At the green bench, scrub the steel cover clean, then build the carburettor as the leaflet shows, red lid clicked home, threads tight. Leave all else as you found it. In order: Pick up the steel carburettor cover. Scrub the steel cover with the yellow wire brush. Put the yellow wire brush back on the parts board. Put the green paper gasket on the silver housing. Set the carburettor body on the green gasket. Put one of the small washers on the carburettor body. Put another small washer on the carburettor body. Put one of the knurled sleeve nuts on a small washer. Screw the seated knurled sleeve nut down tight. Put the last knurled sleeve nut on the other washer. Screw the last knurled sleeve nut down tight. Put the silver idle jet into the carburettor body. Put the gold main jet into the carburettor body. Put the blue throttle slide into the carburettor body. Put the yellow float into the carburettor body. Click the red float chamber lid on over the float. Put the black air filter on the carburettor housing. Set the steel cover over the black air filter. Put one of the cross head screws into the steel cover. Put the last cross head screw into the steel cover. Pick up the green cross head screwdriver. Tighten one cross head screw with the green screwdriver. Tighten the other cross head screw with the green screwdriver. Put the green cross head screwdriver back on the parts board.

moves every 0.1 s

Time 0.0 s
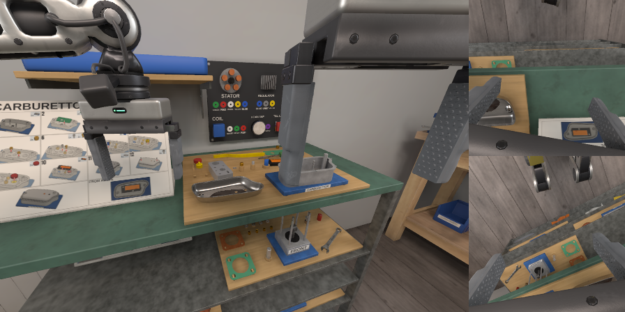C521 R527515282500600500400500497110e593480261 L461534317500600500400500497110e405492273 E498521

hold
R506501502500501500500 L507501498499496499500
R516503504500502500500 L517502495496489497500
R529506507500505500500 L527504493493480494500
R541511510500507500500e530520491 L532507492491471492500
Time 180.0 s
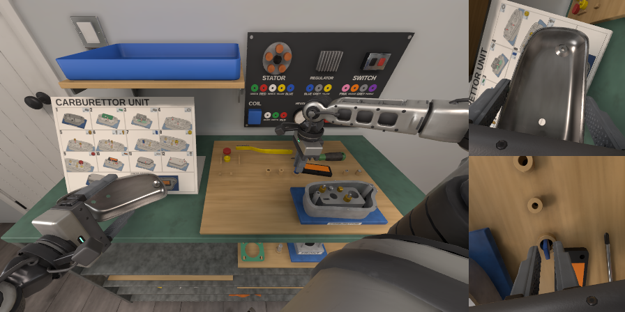C540 R555601356500600500500500600017e606532307 L436578312518520596511597477089e379530218 E467540

hold
R500499500500500500495
hold
R500500500500500500496
hold
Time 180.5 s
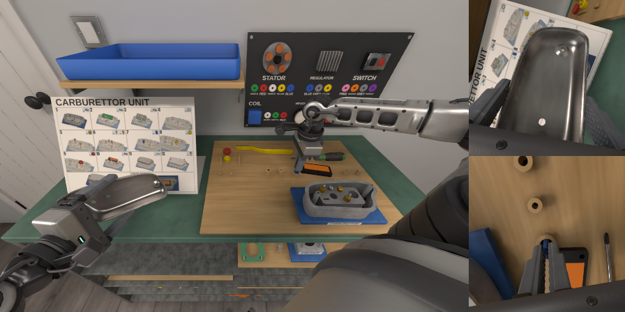C540 R555600356500600500500500600007e606532307 L436578312518520596511597477089e379530218 E467540

R500500500500500500497
R500500500
hold
hold
R500494500
R500484500500500500505
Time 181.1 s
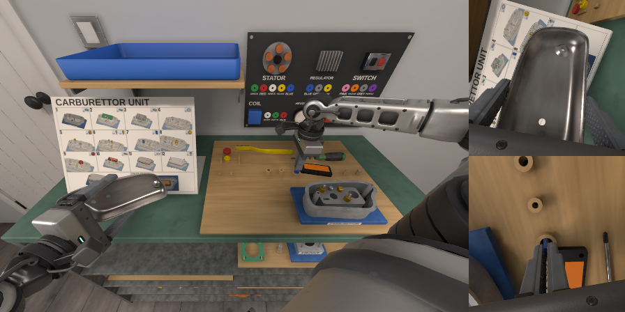C540 R555600356500600500500500600004e606532307 L436578312518520596511597477089e380530218 E467540

R501475496
R503471489
R506469476
R509468460e518505469
R511470449e520511461
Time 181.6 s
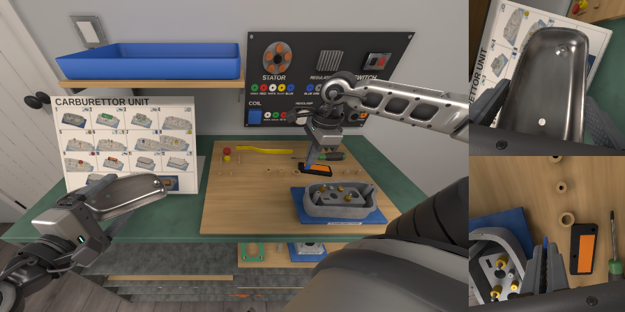C540 R558584346500600500500500600004e611532298 L437577312519520596511597477089e380530218 E467540

R512475444
R512486447
R511501453
R508513466
R504519483
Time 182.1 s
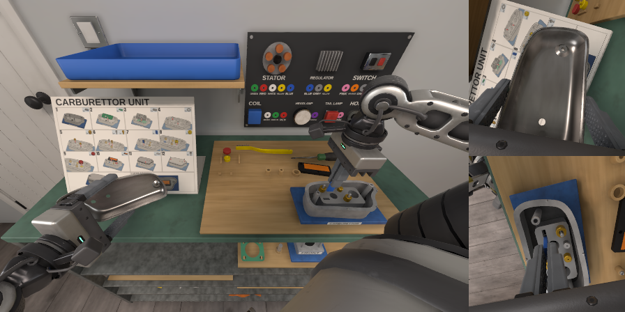C540 R563581321500600500500500600004e619536277 L436577312519520596511597477089e379530218 E467540

R501517495e501502493
R500510500e500504499
R500504500e500502499
R500501500
hold
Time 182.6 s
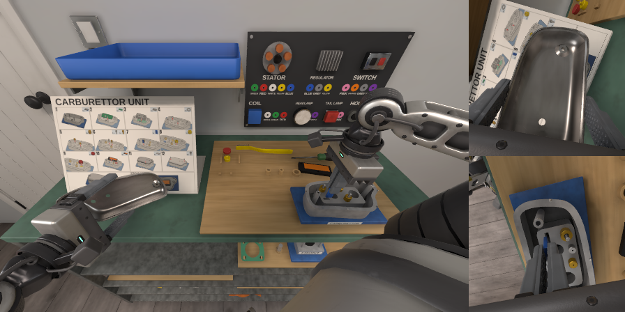C540 R563585320500600500500500600004e619537275 L437577312519520596511597477089e379530218 E467540

hold
R499501501496499505500
R498503501492499509500
R500504502490499510500
R501505502492499508500
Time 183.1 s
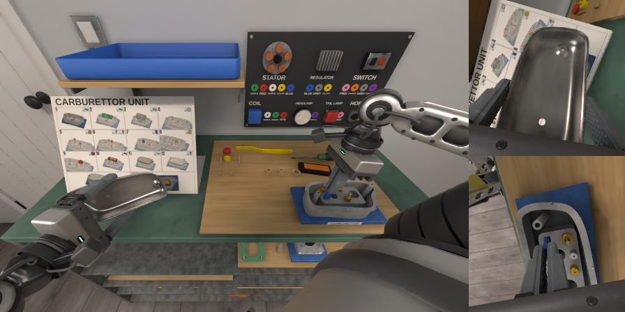C540 R563586321488599489498511599004e619537275 L436577312518520596511597477089e379530218 E467540

R501505501
R501504500499500501500
R502503501
R502502503
R503502503
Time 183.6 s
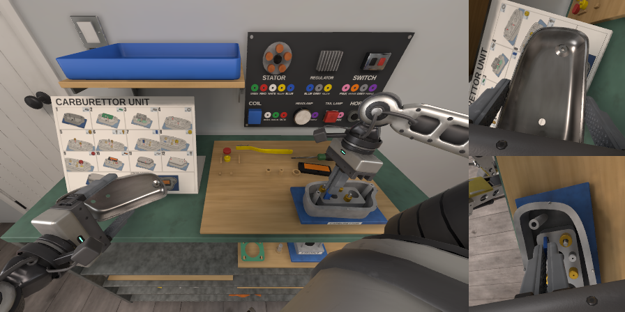C540 R564588322486598486498513599004e619537275 L436577312518520596511597477089e380530218 E467540

R503503503
R501502501503500497500
R500502500506501494500
R500503500507501493500
R499502499507501493500
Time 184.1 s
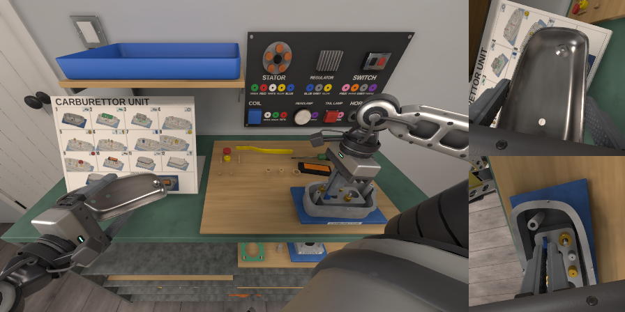C540 R564588322492599492499508600004e619536275 L436577312518520596512597477089e380530218 E467540

R498502499507500493500e500502501
R498503499506500494500
R498504499504500497500
R499505499
R500507499
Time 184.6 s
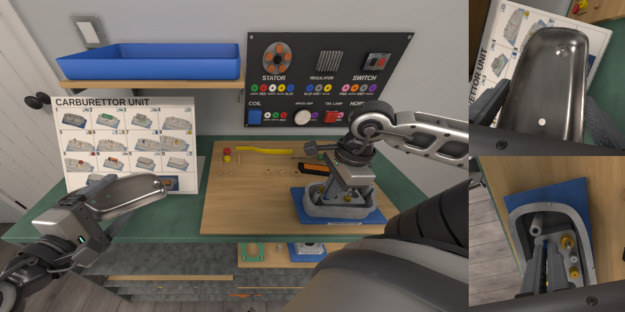C540 R563590321500600501500499600004e619537275 L436578312518520596511597477089e380530218 E467540

R500508499
R500507500
R500505500
R500503500
hold
hold
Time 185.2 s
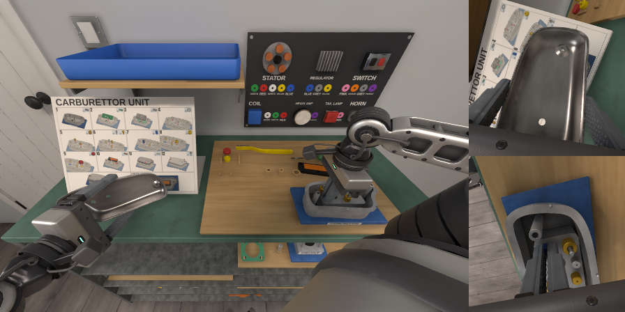C540 R563593321500600501500499600004e619536275 L436578312519520596511597477089e380530218 E467540

R500501500500500500510
R500501500500500500509
hold
hold
R500494500
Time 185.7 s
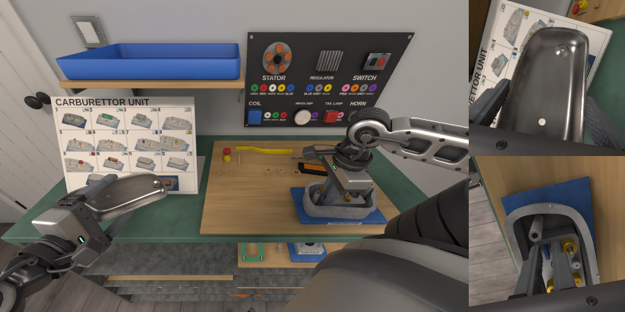C540 R563594321500600501500499600013e619536275 L436578312518520596511597477089e379530218 E467540

R500484500
R495477503500501501500
R488476508500502503500
R476481517500505505500
R462489528501508508500
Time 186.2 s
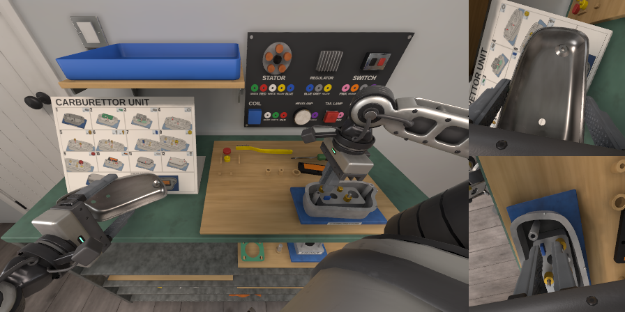C540 R558584324496600501503499600013e618536281 L436577312518520596511597477089e379530218 E467540

R452497536502511511500
R449504538502512512500
R449509538503512512500
R449511539504511511500
R450513539505511511500
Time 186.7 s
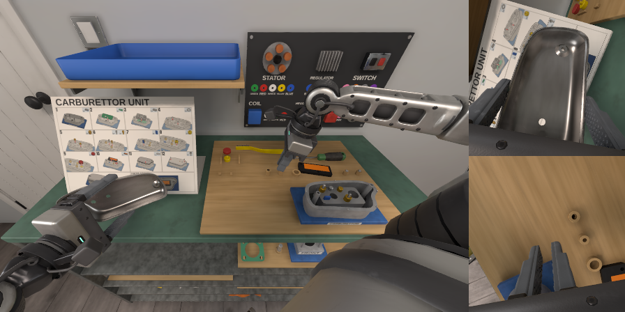C540 R532585344478597508524498597013e607531305 L436578312518520596511597477089e379530218 E467540

R450513539505512512500
R451514539505512512500
R451514540506512511500
R452514540507512510500
R454513538507512510500
